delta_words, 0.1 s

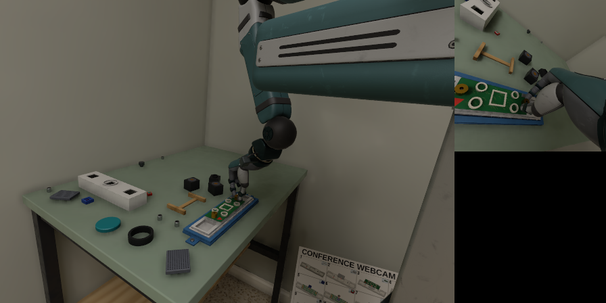R 52 292 609, -1 100 2, -53 -2 85, 4, tips 14 33 125, 16 59 125, 6 44 75. Base. Camera 1133, 2 26 96, 100 -8 0

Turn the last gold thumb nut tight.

R right 3 down 2 tipnear 6 cw 23 tipleft 16 close 4t502505499i500499500m500500500 B500500500
